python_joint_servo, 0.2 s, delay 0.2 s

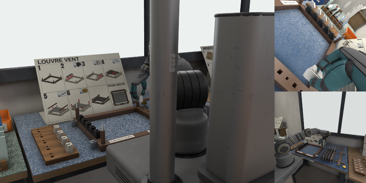R joints 20 65 -17 43 47 95 -126, 542 -144 83, 0 0 -100, -1 100 0, 11, tips 13 26 104, 18 50 105, 4 50 105. Torso joints 522. Base. Camera -446 440 421, 83 -49 -26, -51 -86 -1
arm.servo_j([0.348, 1.127, -0.300, 0.756, 0.815, 1.659, -2.192])
arm.gripper.move(0.011)
arm.move_thumb(0.013, 0.026, 0.104)
arm.move_index(0.018, 0.050, 0.105)
arm.move_middle(0.004, 0.050, 0.105)
torso.move(0.522)
base.move(0.000, 0.000, 0.000)

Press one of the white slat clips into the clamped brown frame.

arm.servo_j([0.389, 1.213, -0.292, 0.661, 0.813, 1.668, -2.200])
arm.gripper.move(0.000)
arm.move_thumb(0.014, 0.038, 0.100)
arm.move_index(0.018, 0.043, 0.103)
arm.move_middle(0.004, 0.045, 0.103)
